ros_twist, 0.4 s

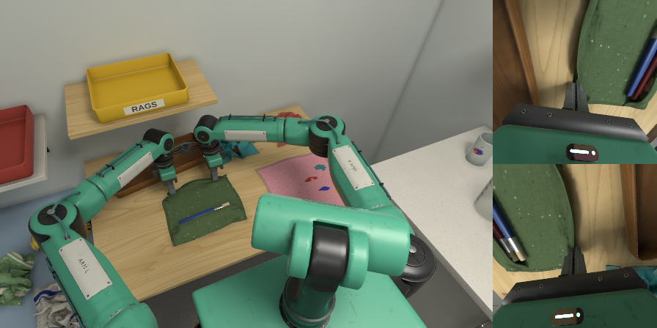R 665 -35 20, -13 0 -99, 99 -1 -13, 2. L 666 122 20, -15 0 -99, -99 1 15, 2. Base. Camera -68 157 921, 61 -27 -74, -39 -92 1

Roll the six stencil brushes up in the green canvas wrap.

right_twist: {linear: {x: 0.001, y: -0.001, z: -0.001}, angular: {x: 0.00, y: 0.00, z: 0.00}}
right_gripper: {position: 0.030}
left_twist: {linear: {x: -0.001, y: -0.001, z: 0.001}, angular: {x: 0.00, y: 0.00, z: 0.00}}
left_gripper: {position: 0.030}
cmd_vel: {linear: {x: 0.000, y: 0.000}, angular: {z: 0.000}}
